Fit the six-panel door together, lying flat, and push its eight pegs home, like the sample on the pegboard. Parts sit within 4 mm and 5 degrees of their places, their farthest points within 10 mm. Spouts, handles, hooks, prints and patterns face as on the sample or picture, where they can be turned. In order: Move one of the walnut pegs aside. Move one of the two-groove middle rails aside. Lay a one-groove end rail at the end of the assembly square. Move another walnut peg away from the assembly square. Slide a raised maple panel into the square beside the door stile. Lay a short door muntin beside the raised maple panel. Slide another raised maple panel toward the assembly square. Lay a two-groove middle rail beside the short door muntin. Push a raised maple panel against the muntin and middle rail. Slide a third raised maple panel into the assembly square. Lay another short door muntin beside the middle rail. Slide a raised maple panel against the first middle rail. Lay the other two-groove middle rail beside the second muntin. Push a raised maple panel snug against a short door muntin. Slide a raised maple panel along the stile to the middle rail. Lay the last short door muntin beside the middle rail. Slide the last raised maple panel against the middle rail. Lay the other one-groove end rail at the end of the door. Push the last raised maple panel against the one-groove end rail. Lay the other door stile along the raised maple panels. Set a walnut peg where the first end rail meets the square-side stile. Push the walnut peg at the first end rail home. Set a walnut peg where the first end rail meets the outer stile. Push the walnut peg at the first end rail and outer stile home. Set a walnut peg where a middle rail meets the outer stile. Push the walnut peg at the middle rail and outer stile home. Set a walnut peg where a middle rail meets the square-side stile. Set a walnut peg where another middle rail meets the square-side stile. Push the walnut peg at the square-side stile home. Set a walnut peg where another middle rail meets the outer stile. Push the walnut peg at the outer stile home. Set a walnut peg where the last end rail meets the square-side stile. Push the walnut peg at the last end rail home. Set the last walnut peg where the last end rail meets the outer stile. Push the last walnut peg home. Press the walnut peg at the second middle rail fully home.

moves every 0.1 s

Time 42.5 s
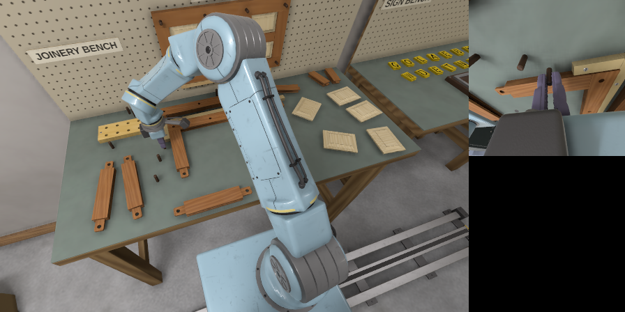C553 R438649370502600501469500595008e496550341

R498513499
R500508500
hold
R500501500
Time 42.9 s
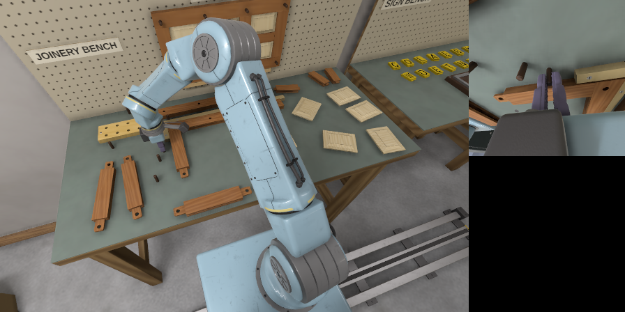C553 R437652370501600501469500595008e495551342

hold
R500501500500500500512
hold
hold
hold
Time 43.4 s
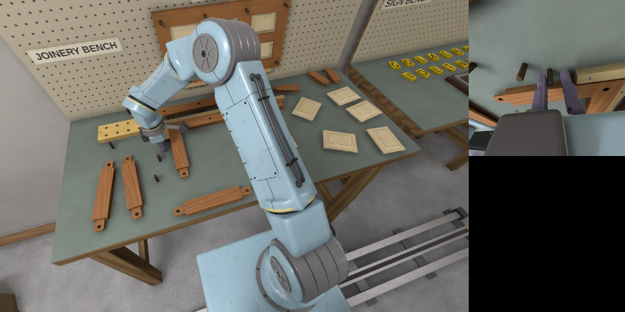C553 R438653370502600501469500595020e495551342

hold
hold
R500491499
R502483499
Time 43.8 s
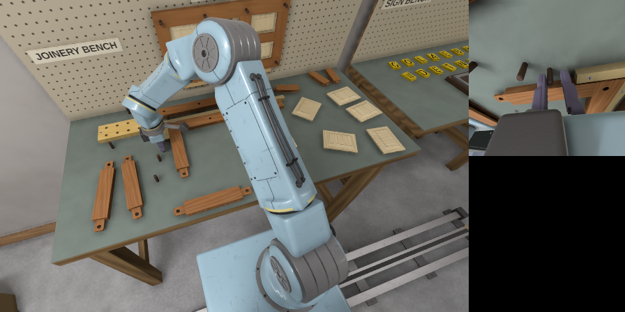C553 R438651370501600501469500595020e495551341

R507480499
R514482501e516488496
R528489503e524487498
R543496505500501500500
